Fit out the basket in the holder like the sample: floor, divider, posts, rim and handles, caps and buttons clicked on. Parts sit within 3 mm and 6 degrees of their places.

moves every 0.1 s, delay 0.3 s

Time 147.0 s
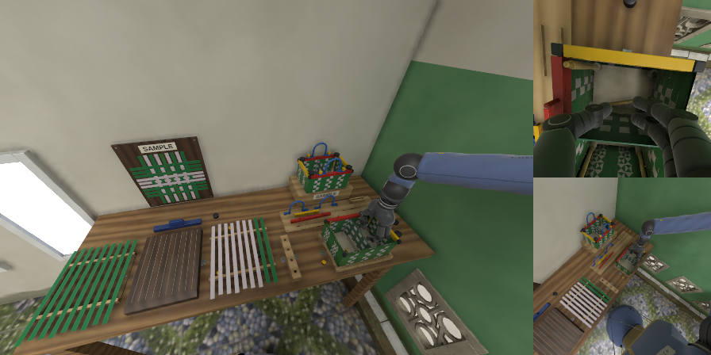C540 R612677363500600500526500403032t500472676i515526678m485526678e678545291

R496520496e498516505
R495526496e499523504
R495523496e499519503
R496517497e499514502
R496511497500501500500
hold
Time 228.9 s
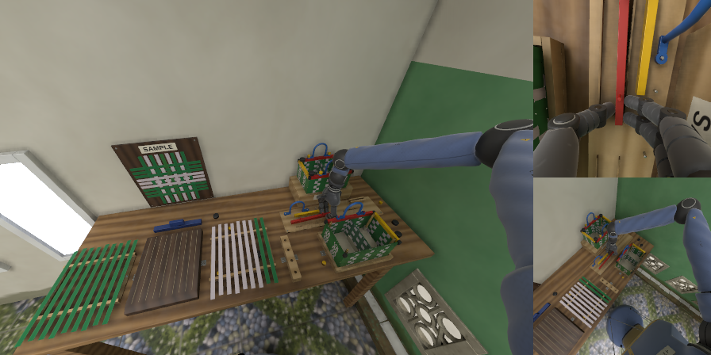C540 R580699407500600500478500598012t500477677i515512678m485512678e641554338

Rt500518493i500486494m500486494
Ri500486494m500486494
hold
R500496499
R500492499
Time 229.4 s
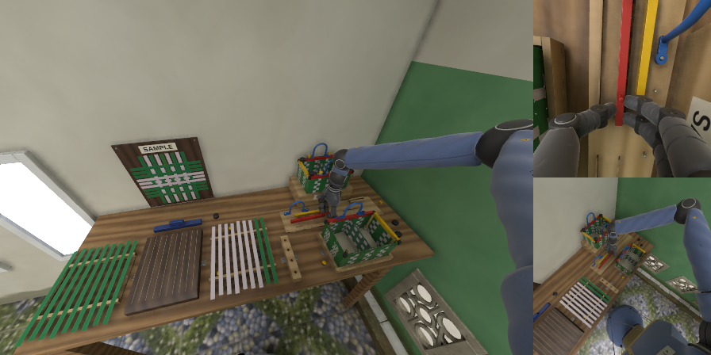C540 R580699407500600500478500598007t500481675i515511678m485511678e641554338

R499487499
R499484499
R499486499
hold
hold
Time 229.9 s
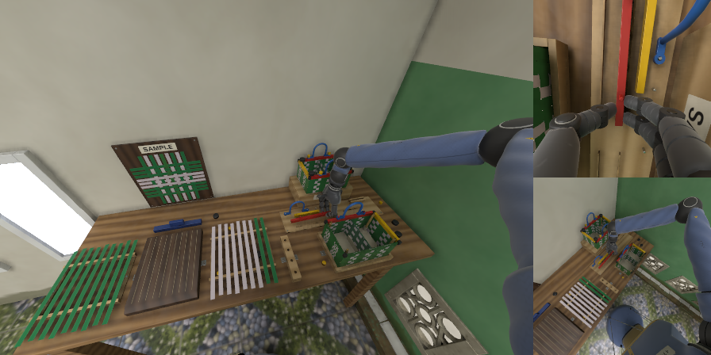C540 R580695407500600500478500598007t500481676i515511678m485510678e642552337

hold
R499487499500494500500
R499475498500487500500e500483499
R499466498500483500500
R499466498500482500500
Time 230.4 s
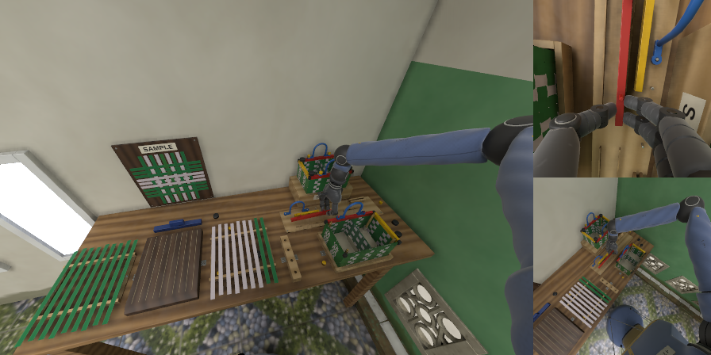C540 R580693407500600500477500597007t500481676i515511678m485510677e642551337

R499467497500481500500
R499467497500480500500
R499468496500480500500e500478496
R499470495499481500500
R499470495499481500500
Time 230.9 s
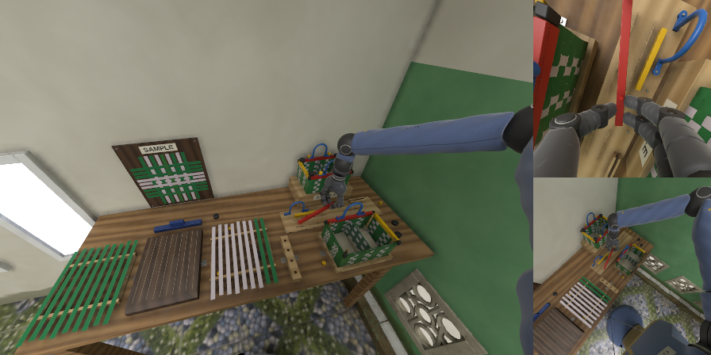C540 R581678406500600501448499585007t500481676i515511678m485510678e644541335

R499471494500481500500
R499471493500480500500
R499472491499480500500e502482493
R499473491499481500500e501481493
R499473490500481500500
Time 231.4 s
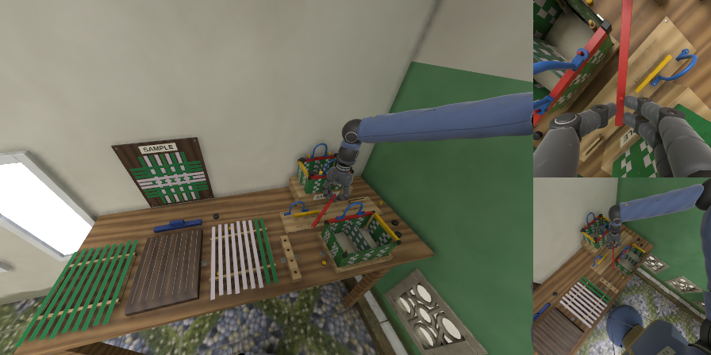C540 R580662403499600501421499561007t500481676i515511678m485510678e645530331

R500475489500481500500
R500476487499481500500
R499477485499481500500
R499478484499481500500e505487490
R499480483500481500500e505486489
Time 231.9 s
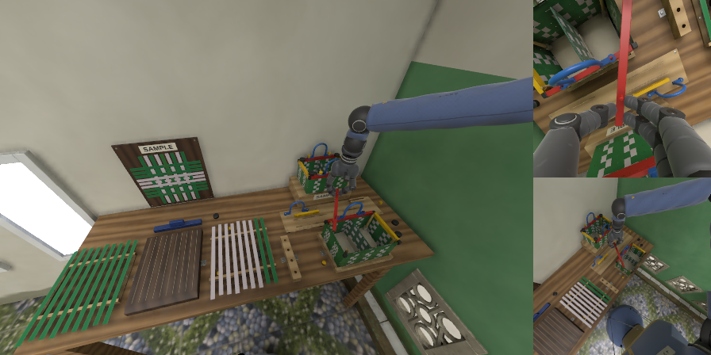C540 R581649399499600501405499530007t500481676i515511678m485510678e648520326

R500481482500480500500
R500483479499480500500
R500485478499481500500
R500488477499481500500
R500490476500481500500e508494487
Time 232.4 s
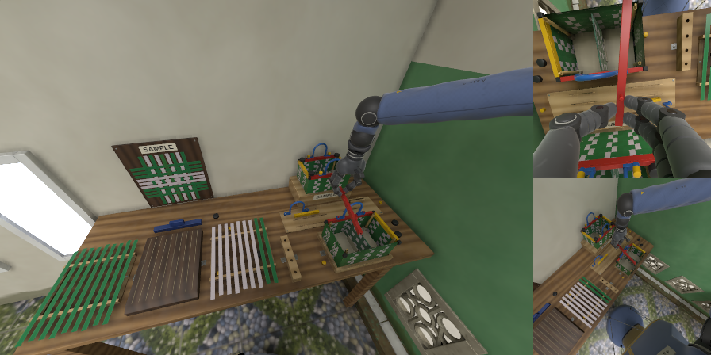C540 R581639390499600500400499494007t500481676i515511678m485510678e651512319

R499493475500480500500e508494487
R499495474499480500500
R500497473499481500500
R500500474499481500500
R500501474500481500500
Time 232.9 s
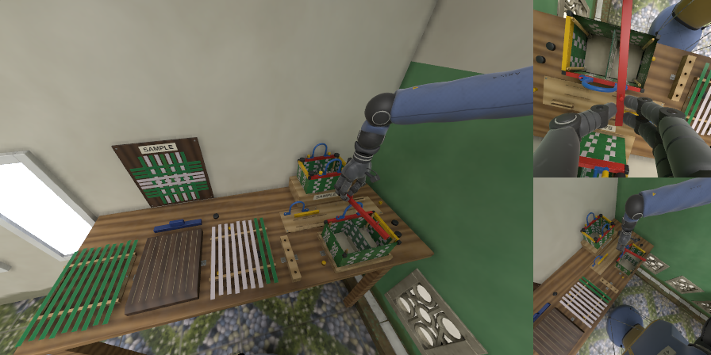C540 R581635378499600500408499460007t500481676i515511678m485510678e655508312

R500502474500481500500
R500504474500481500500e514515489
R500505474499480500500e515519490
R500507474499480500500
R500508474499480500500
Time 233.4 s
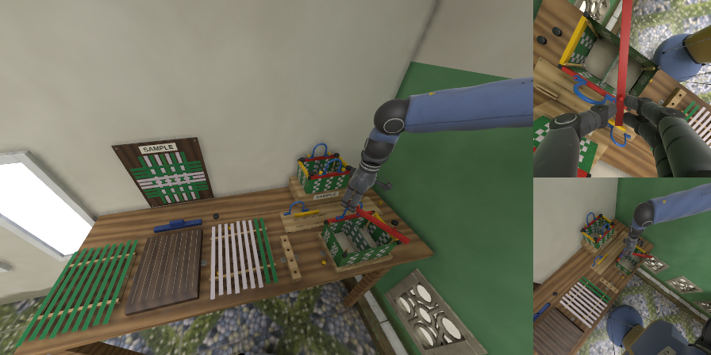C540 R581636364499600500430499428007t500481676i515511678m485510678e662510304

R499509474499481500500
R499509474500481500500
R499510473500481500500
R500512474500481500500e509509490
R500515476500481500500e508509492
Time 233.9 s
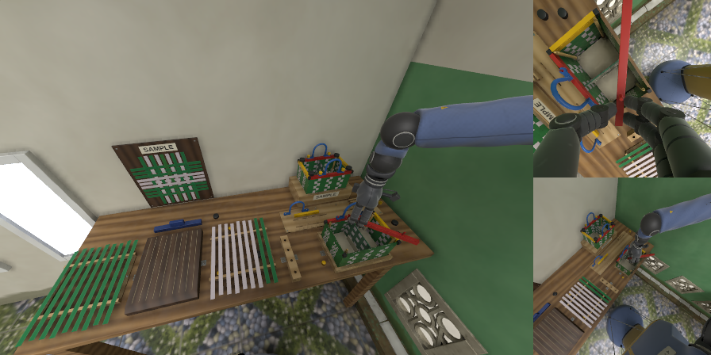C540 R582641351499600499460499408007t500481676i515511678m485510678e667516300

R500518478499481500500e508514495
R500522480499480500500e511528496
R499526483500481500500e510532498
R500528487500482500500e507527500
R499527491500483500500e505520502
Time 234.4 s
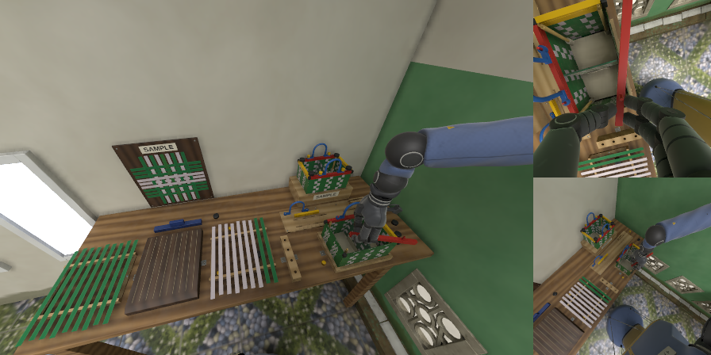C540 R582650339499600498495498400007t500481676i515511677m485510678e671523298

R498523494500487500500e505523501
R498517497500493500500e507525498
R499509499501497500500
hold
hold
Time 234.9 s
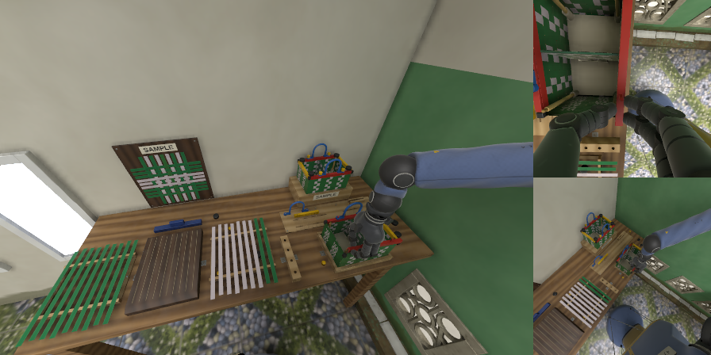C540 R582663335500600498520498402007t500481676i515511677m485510678e672532300

hold
hold
R500500499498500499500
R500502500496500497500
R500502500
R499502499498500499500
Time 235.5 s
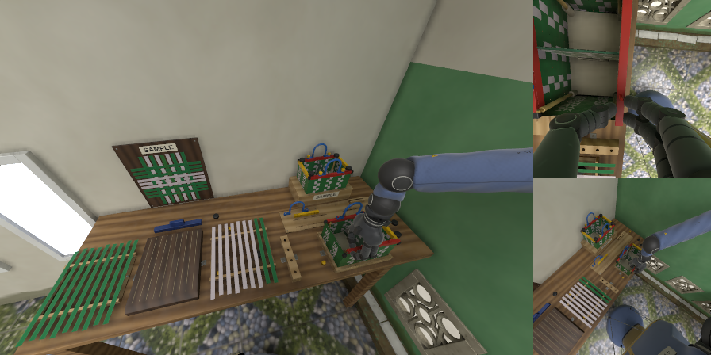C540 R582665335500600498521498402007t500481676i515511678m485510678e672536300

R499502498
hold
R498501499
R497501499
R497502499
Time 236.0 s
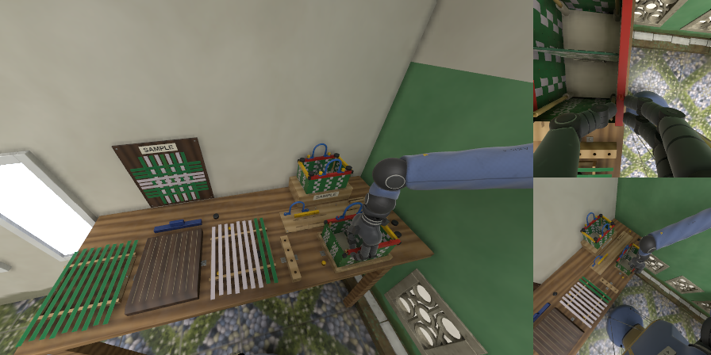C540 R583667335502600494521494402007t500481676i515511678m485510678e670536303

R498502499
R499502499
R499503499
R499503499
R499503499
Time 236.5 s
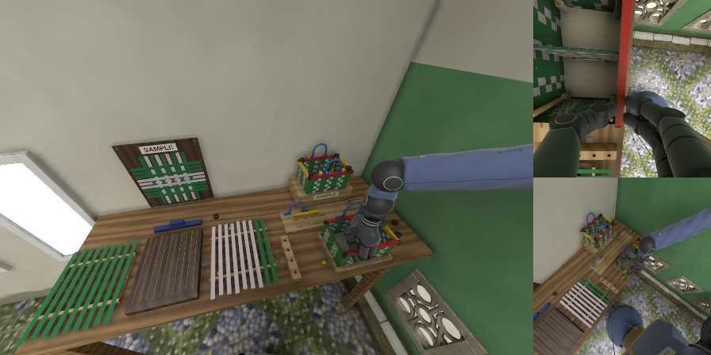C540 R582668335502600494521494402007t500481676i515511677m485510678e670537304

R499503499
R499503499
hold
hold
hold
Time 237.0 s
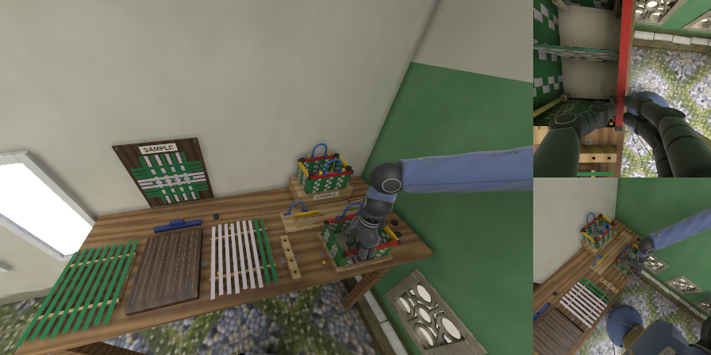C540 R582671335502600494521494402007t500481676i515511677m485510678e670539305

Rt500508497i500493497m500492497
Rt500501500i500499500m500499500
Rt500498500i500502500m500502500
Rt500498500i500503500m500503500
Rt500497500i500503500m500503500
hold
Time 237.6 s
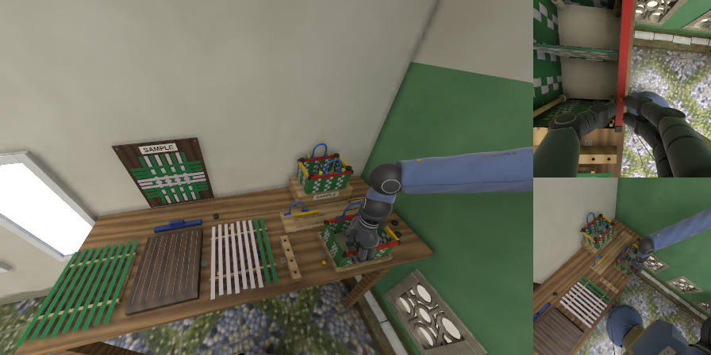C540 R582671335502600494521494402008t500480676i515511678m485511678e670539305

Ri500503500m500503500
Rt500501500i500506500m500506500
Rt500502500
hold
R499492499m500502500
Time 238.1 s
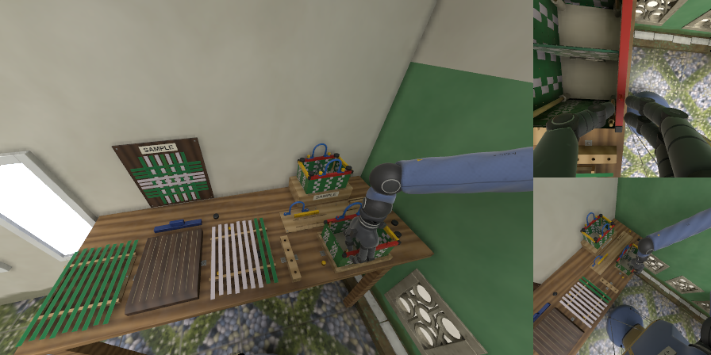C540 R582671335502600494521494402016t500476676i515515678m485514678e670539305

R499482499
R496474504m500501500
R491471512e496483502
R484475525501500500500e486482514
R478485537e481487524
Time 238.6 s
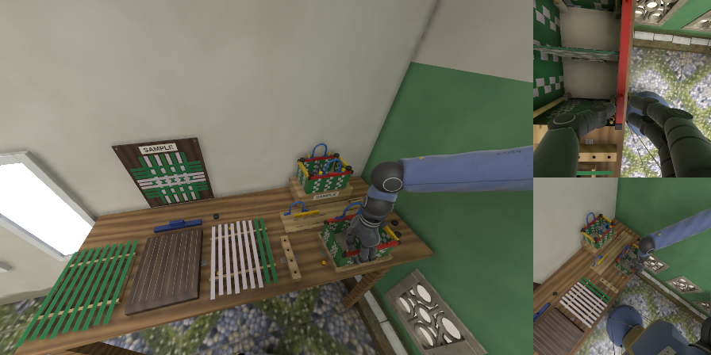C540 R582668335502600494521494402019t500478676i515520678m485520678e670538303

R474494543e475494532
R474500545501500500500e473497533
R473503546e474500532
R473503545502501501500e473502530
R473503545e471504530
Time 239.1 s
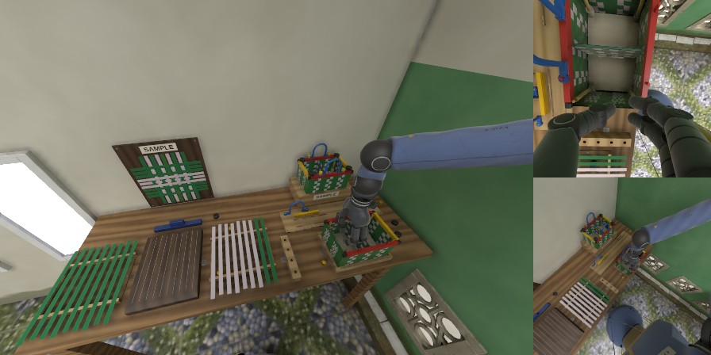C540 R573658352502600495521495402019t500478676i515520678m485521678e658529318

R473504545502500500500e471504529
R472504546503500500500e470504528
R473504546e470504526
R473504545502500501500e469506525
R473503545502500501500e468505524
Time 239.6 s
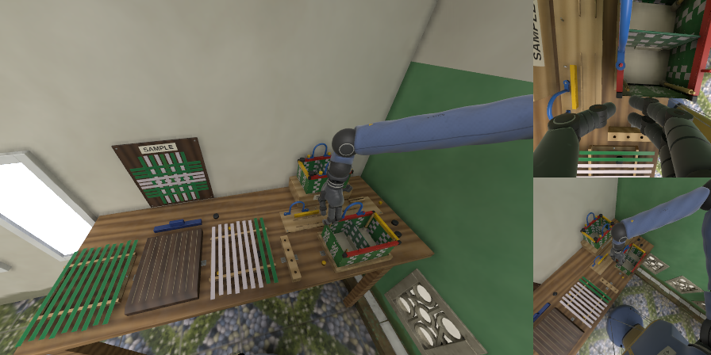C540 R561661374501600496520496402019t500478676i515520678m485521678e645529331

R474503544
R476505541502501500500
R479508535
R482510529502500500500
R487513519
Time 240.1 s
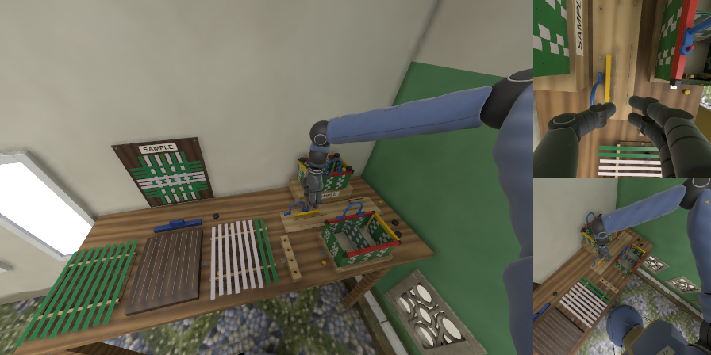C540 R548663399500600498520498402019t500478676i515520678m485521678e628531345

R493513510502500501500
R497510504
hold
hold
hold
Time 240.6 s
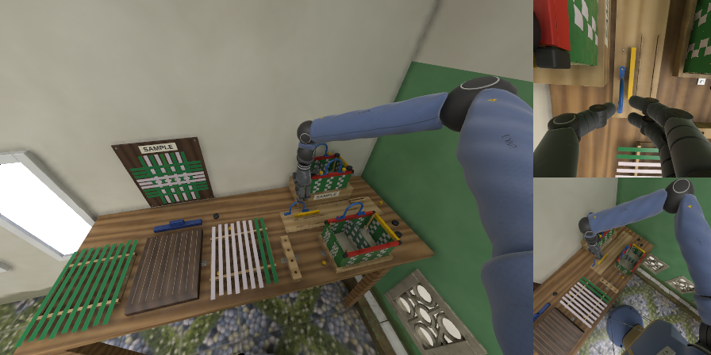C540 R540669412500600499520499402019t500478676i515520678m485521678e617536352

hold
R499506498
R500514497500501499500
R500518497
R499516499e497511503
